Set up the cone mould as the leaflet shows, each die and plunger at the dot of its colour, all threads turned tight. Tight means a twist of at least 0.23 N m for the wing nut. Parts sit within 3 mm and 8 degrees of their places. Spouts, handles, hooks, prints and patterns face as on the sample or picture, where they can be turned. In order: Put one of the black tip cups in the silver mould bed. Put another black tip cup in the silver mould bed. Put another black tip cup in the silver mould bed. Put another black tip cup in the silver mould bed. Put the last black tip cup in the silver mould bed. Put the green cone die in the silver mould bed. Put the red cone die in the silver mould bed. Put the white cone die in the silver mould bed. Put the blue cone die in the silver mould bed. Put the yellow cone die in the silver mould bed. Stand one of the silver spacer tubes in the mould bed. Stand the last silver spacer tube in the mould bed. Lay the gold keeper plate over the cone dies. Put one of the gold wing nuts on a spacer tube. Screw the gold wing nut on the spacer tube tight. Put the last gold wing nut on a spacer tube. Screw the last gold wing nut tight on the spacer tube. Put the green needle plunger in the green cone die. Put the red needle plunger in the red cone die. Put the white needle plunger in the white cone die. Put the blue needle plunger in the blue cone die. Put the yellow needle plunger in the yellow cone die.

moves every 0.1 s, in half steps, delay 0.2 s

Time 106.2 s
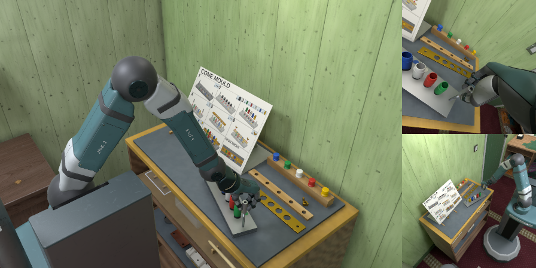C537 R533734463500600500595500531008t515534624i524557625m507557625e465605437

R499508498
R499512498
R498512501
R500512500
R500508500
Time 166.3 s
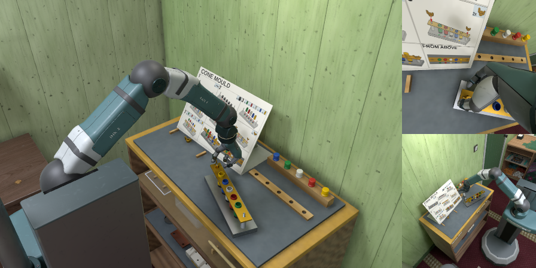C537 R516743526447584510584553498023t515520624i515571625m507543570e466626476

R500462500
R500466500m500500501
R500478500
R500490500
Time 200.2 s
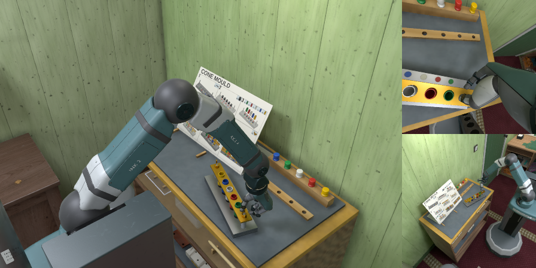C537 R536744466450585515585552489007t518531623i520559623m507545563e487616433

Rt508532485i500479490
R506502500497500505500t504514496i500491497
R509500501496500508500t500499500i498501500
Rt499497500i496504501
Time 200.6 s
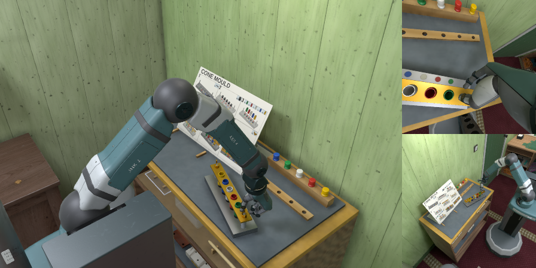C537 R536744466450585515584552489006t519530623i526557623m507545563e487616433

Rt500497499i499506501
Rt500495500i499511502m500499504
Rt499495500i497509502m500499507
R501494502t498496500i496507501m500498507
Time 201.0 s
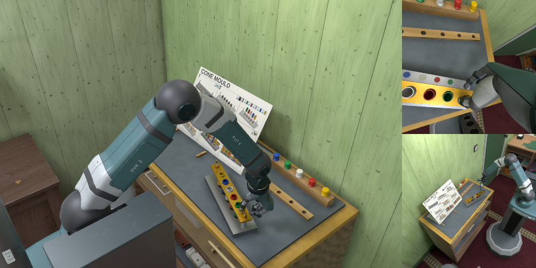C537 R537744466448584514583554488016t517523624i521565624m507544564e488617433

R501486502t498499500i496503500m499500506
R498470501i497502500m499500504
R498456501m500501503
R500452500
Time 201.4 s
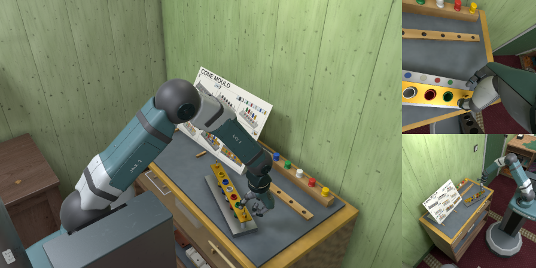C537 R537741466447584514583554488022t515520624i516571625m506543572e487616432

R500458500t500501500
R500474500m500500501
hold
hold
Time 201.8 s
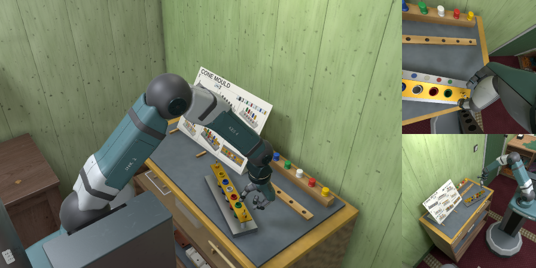C537 R537733466447584514583554488022t515521624i516572625m507544574e484612431

hold
Ri500501500
Rt500494501i500508501m499500508
Rt500483502i501518502m498506527
Rt500474501i504527500m497531546
Rt500474498i506525497m498553541
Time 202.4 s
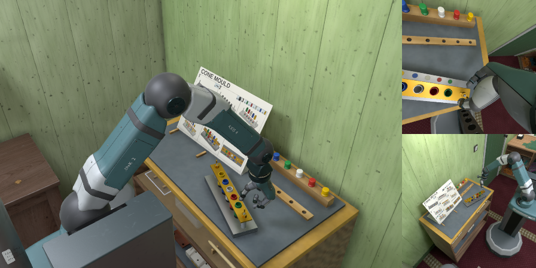C537 R537732466447584514583554488027t515518625i516577626m506543579e483612431

Rt500482497i507516497m499552523
Rm503532505
Rm503517500
hold
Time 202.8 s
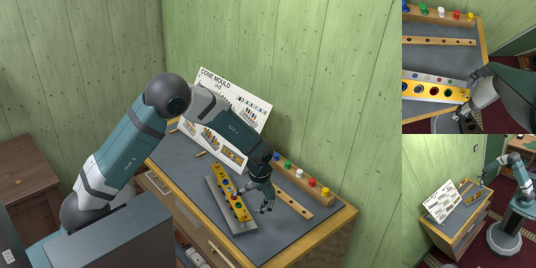C537 R537733466447584514583554488094t515490624i522603625m503595626e483612431

hold
R509494514501494497500t500509502i500490501m501489500
R520488531502488493500t500511502i500488501
R533490553505478488500t500515501i500488500m500489500
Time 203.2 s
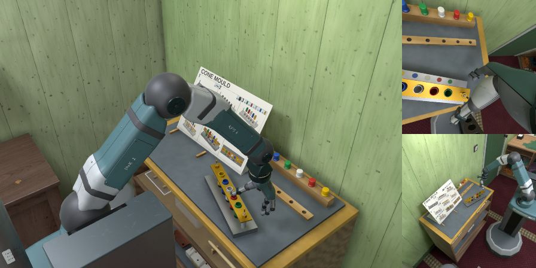C537 R537732467447584514583554488096t515488623i523604625m506606626e483612431

R544496568505472484500t500511500i500491500m500489500
R549502577507470481500t500509500i500490500m500489500
R550506579507470481500t500509500i500489500m500488500
R550508581506470479500t500510500i501490500m500488500
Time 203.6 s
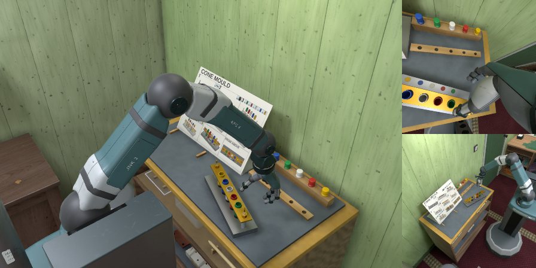C537 R545731478453588508588547504070t515504625i523589626m507590626e485616436

R551510583506470479500t500509500i501489500m500488500
R551512583506470479500t500508500i500495500m500494500
R551512585506470477500t500508500i500494500m500495500
R551514585506470477500t500503499i499496499m500496499
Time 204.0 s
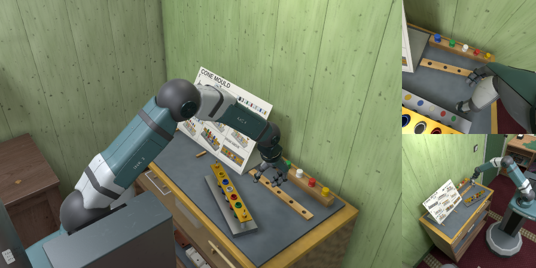C537 R556733494464593503591534525045t515515625i524575626m507575626e489625443

R551514585505472475500t500503500i500497500m500498500
R552518586505472475500t500505499i500497499m500497499
R555520588505472475500t501511498i500495499m500495499
R554524586505474475500t500501500i500501500m500501500
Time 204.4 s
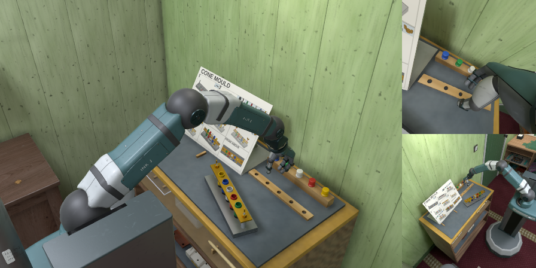C537 R567736511479598499587519545036t515520625i524571625m506571625e493637451

R550524581505476475500
R538526561504482480500
R525524540502488487500i500501500m500501500
R513514521501494491500
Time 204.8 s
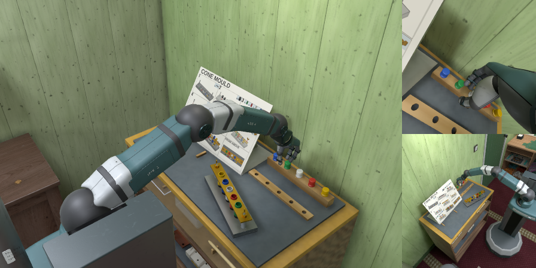C537 R578741528495600499580504560033t515523624i524571625m507571625e497654457

hold
hold
R499500498500500500500
hold
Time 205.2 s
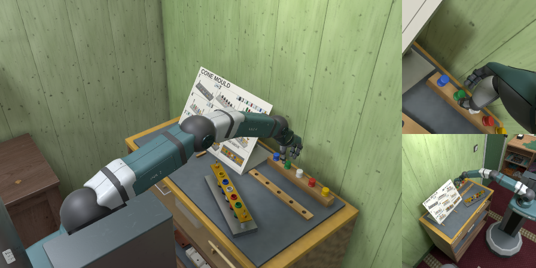C537 R581743532500600500577500564034t515522625i524571625m507572625e497658459

R500502500
R500512500
R500524500t500506500i500496500m500495500
R500530500
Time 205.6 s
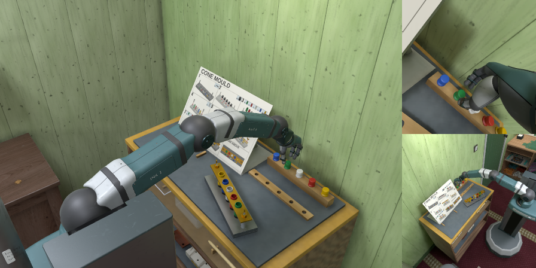C537 R581744532500600500577500564034t515522625i524571625m507572625e497659459

R500526500t500506500i500496500m500495500
R500514500t500505500i500495500m500495500
Rt500505500m500495500
Ri500495500m500495500
